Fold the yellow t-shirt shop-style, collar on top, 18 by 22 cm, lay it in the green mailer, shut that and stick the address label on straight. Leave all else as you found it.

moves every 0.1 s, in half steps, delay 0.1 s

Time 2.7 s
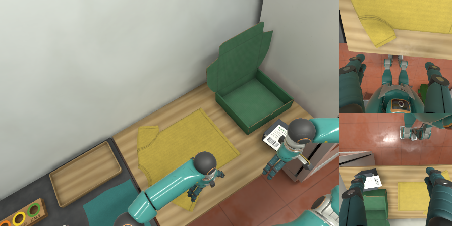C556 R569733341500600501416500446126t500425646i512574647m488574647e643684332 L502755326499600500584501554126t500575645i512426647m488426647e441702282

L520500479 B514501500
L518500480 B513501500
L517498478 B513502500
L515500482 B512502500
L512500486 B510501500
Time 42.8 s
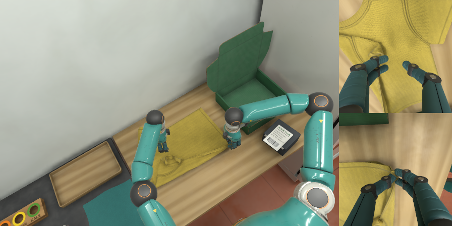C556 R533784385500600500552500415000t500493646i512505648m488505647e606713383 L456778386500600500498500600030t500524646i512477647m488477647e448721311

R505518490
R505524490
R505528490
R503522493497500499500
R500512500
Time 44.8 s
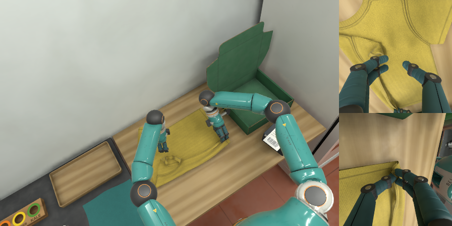C556 R525790396527587458545450426000t500493646i512505648m488505647e574726387 L456778386500600500498500600030t500524646i512477647m488477647e448721311

R501500506
R503500512
R503500512
R505500511
hold
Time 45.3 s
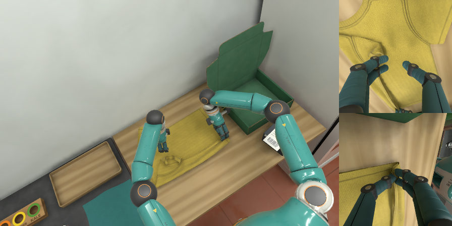C556 R526790399527587458545450426000t500493646i512505648m488505647e574726387 L456778386500600500498500600030t500524646i512477647m488477647e448721311

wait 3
Rt500529481i500475486m500476487
Rt500519488i500485491m500486491
Rt500501496i500502497m500502497
Rt500489499i500512499m500512499
Rt500486501i500514500m500514501
Rt500487501i500513500m500512501
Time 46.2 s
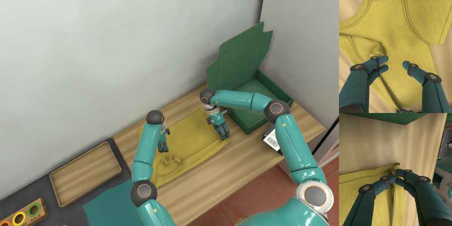C556 R526790399527587458545450426006t500488644i512511646m488511646e574726387 L456778386500600500498500600030t500524646i512477647m488477647e448721311

Rt500495500i500505500m500505500
Rm500501500
Rt500501500
R498500501i500499500
R499498503
R499498503
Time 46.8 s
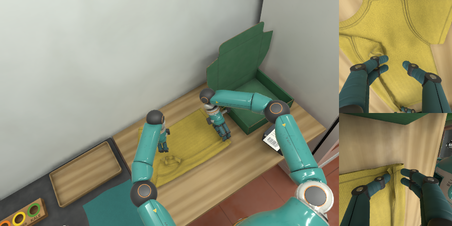C556 R526790399527587458545450426021t500480645i512518646m488519647e574726387 L456778386500600500498500600030t500524646i512477647m488477647e448721311

R499496503
R498494504
R494490506
R494486509
R493482511
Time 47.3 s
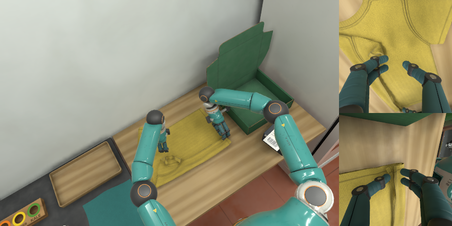C556 R525788401527587458545450426021t500480645i512518646m488519647e572726386 L456778386500600500498500600030t500524646i512477647m488477647e448721311

R490478515
R487474517
R485470521
R486468520
R488472519
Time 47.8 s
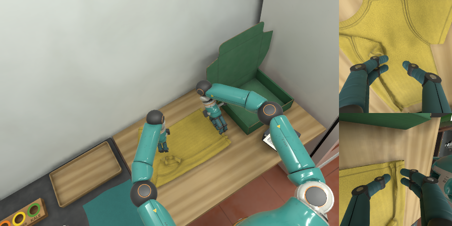C556 R522780405527587458545450426021t500480645i512518646m488519647e565724384 L456778386500600500498500600030t500524646i512477647m488477647e448721311

R489476516
R491482512
R494488509500500500500
hold
hold
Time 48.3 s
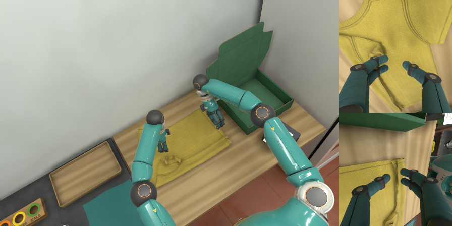C556 R520776408527587458545450426021t500480645i512518646m488519647e559724382 L456778386500600500498500600030t500524646i512477647m488477647e448721311

Rm500499500 Lt500499500i500501500m500501500
R499498498501496502500t500502500i500499500m500498500 Lt500495500i500505500m500505500
R500498496500492504500t500508498i500495499m500494498 Lt500495500
R498496492501486509500t500502500i500498500m500498500 L498500501t500498500i500502500m500502500
R496494486503478512500t500507497i500494498m500493498 Lt500493497i500506498m500505498
R495492484504472514500t500497501i500502501m500502501 Lt500499500i500502500m500502500
